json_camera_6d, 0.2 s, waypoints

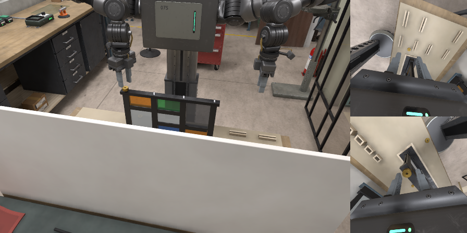R -210 -145 1075, -1 79 61, 56 -50 66, 38. L 346 -122 1036, -1 79 62, -15 61 -78, 40. Base. Camera 1722, 1 -79 -62
{"right": {"position": [-0.210, -0.145, 1.075], "rotation": [-0.830, -0.351, 0.434, 0.558, -0.505, 0.659], "gripper": 0.038}, "left": {"position": [0.346, -0.122, 1.036], "rotation": [0.989, 0.099, -0.108, -0.147, 0.609, -0.780], "gripper": 0.040}, "base": [0.000, 0.000, 0.000]}

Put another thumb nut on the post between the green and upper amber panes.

{"right": {"position": [-0.200, -0.181, 1.106], "rotation": [-0.895, -0.282, 0.346, 0.447, -0.546, 0.709], "gripper": 0.046}, "left": {"position": [0.345, -0.123, 1.037], "rotation": [0.989, 0.099, -0.109, -0.147, 0.608, -0.780], "gripper": 0.040}, "base": [0.000, 0.000, 0.000]}
